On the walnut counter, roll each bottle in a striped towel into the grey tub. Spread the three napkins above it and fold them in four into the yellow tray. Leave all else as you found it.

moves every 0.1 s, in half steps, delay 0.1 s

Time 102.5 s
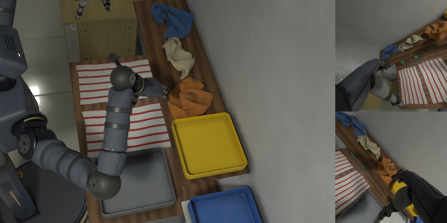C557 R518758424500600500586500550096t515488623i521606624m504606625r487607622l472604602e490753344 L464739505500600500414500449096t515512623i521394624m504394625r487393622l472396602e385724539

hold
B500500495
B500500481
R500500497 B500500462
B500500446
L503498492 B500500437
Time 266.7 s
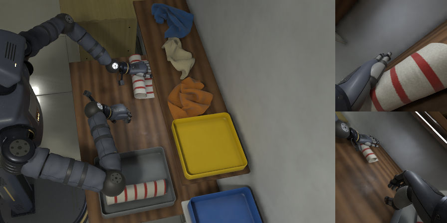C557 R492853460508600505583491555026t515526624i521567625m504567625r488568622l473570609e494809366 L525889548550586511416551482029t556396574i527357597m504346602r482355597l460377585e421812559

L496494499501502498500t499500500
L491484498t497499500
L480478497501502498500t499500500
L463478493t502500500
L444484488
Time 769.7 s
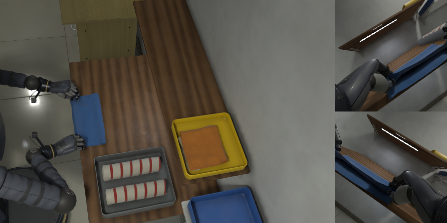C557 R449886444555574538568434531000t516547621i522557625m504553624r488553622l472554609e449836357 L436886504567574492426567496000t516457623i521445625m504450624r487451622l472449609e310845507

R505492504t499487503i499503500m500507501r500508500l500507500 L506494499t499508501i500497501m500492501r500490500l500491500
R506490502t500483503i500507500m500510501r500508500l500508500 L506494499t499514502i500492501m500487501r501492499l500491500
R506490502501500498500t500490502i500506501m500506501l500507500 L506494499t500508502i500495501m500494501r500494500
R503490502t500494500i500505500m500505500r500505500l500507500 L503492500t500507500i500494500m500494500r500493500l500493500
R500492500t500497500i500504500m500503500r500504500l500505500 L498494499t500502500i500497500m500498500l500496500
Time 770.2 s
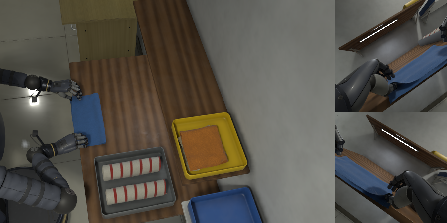C557 R450884445556574538568433531018t515530624i521563625m504564625r488563622l473565609e450835357 L437884504567574492426567496017t515469625i521438626m504437625r487438621l472436609e310845508

R494494498t500497500m500503500r500504500l500504500 L491496498503500500500t500504500i500496500m500496500r500495500l500495500
R488496496498498499500t500497500i500503500m500503500r500504500l500503500e494508491 L487496498t500503500i500497500
R484498495i500502500 L484496498503502500500t500503500i500497500m500497500r500497500l500497500
R483500493498498499500t500497500i500503500m500503500r500502500l500503500 L482496497t500503500i500497500m500498500r500498500l500498500
R483500493498498499500m500502500l500502500 L481498496502502501500t500503500m500498500r500498500l500498500
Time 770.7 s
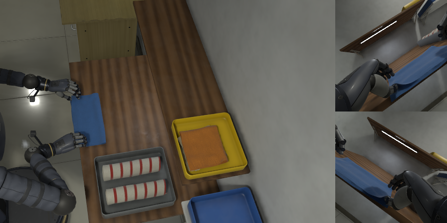C557 R448882444556574538567433532027t515526624i521568625m504568625r488569622l473570609e449837356 L434883504567574493426567498026t515474625i521433626m504432625r487432621l472430609e308844508

R482500494498498499500t500497500i500503500m500502500r500502500l500502500e490512490 L481498496t500503500i500497500m500497500r500497500l500497500
R484500495498498499500e486516485 L481498499503502500500
R484500495498498499500m500502500r500502500l500502500e486516485 L484498498t500502500l500498500
R489500494m500501500 L487498498
R492500497 L491498498500502500500
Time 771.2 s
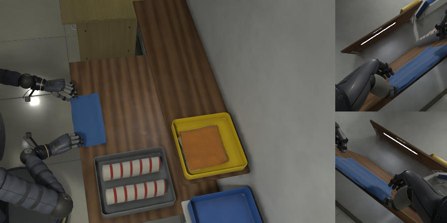C557 R443882442556574538566433534033t515523624i521571625m504571625r488572622l473574609e446840353 L429882503567574493426567500033t515477625i521429626m504429625r487428621l472426609e303841506

hold
hold
hold
hold
R503498500496498502500 L503498500502500504500
R506496502494498505500t500501500r500499500l500499500 L506496502502498507500
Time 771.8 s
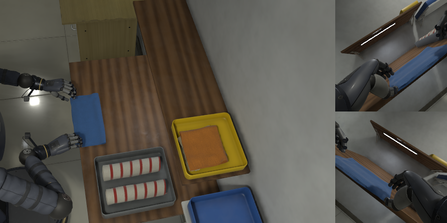C557 R443882442556574538566433534033t515523624i521571625m504571625r488572622l473574609e446840353 L428882503566575493425566501034t515478625i521429626m504429625r487428621l472426609e303840507

R514492505488498509500t500500501 L513490502503496512500
R518488509483496513500t501500500 L519486504505496521500t500499500i500501500m500501500r500501500l500501500
R522482511480496517500t501505500i500497500m500499500 L524482505505494526500
R525480513477496521500t500501500i500499500m501500500l500499500 L528482506506494529500e576428616
R528480513475496521500t500505499i500498500m500499500 L528482506506494532500e592426608
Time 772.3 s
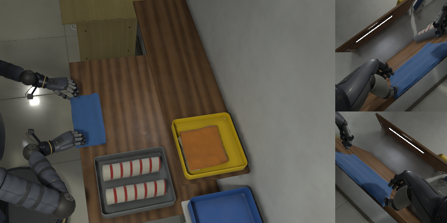C557 R447880444546584528571446545030t515525624i521570625m504571625r488571622l473573609e451833353 L433879504553585498415553499032t515477625i521430626m504430625r487429621l472427609e315828529

R529482511475494521500t499498500i500500501m500499500r500499500 L527482507508492533500t500499500m500501500r500501500l500501500e593434586
R526484512475494521500t500498500i500500501 L527484507508492533500
R526486512475494521500i500500499e525454516 L526486509509492532500
R529492514475496521500i500500499e525456521 L527492510507492530500
R534498515475496521500e519460521 L532498511506494532500
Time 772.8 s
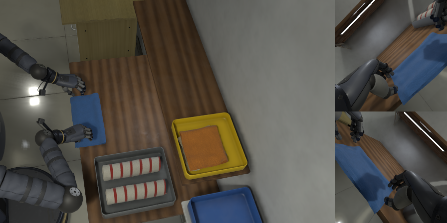C557 R454876446527596508577473558030t515524624i521569625m504570625r488570622l473572609e458822357 L439876507526596507404526496031t515476625i521430626m504431625r487430621l473428609e336819543

R535506513475494521500e515466521 L536504509506494532500
R535510513476494519500e512470524 L536508509506494532500
R535510513476496519500 L536510509506492532500
R537510515476496519500 L537508510507492530500
R534512515476496519500 L534510508507494528500
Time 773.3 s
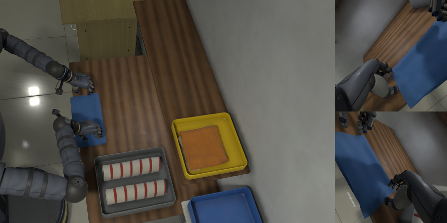C557 R462878449509599486576502564030t515524624i521569625m504570625r488570622l473572609e461814364 L447878510496599513401497490031t515476625i521430626m504431625r487430621l473428609e355830539

R529514511480496517500 L528514509505496526500
R521516508486496512500 L521518505503496520500
R512520504491498508500 L515520503503496512500
R504522501 L506520502
R500520500 L502518501
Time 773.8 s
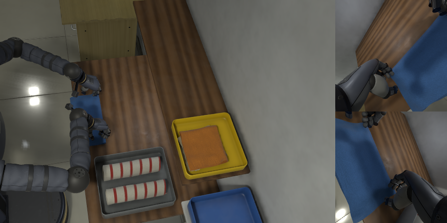C557 R468882451498596473573520565030t515524624i521569625m504570625r488570622l473572609e461813369 L452882511478596516403480486031t515476625i521430626m504431625r487430621l473428609e366835535

R500514500 L497514500
R500508500 L500510500
R500504500
R500502500
hold
